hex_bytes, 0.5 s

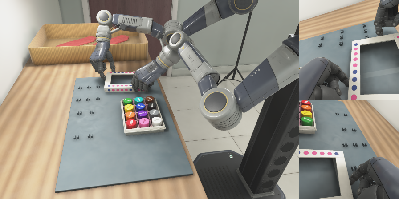R -165 483 870, 28 95 -14, -44 -1 -90, 33, tips 15 12 124, 15 77 125, 6 44 72, -10 41 64, -21 39 58. L -17 484 776, -14 95 27, 89 0 45, 28, tips 15 -16 124, 15 -74 125, 6 -44 70, -9 -40 62, -21 -40 56. Base. Camera 513, 1 57 82, 100 -3 0

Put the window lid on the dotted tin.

9C083964D73A7F3A54D648008427F97FF7DC7FA8018027BC8017FF7CB7F980A7DE70270056973C7F9A48E198027EE8007FF80F7FF8018007C98017F57D07FC8037E0800800800
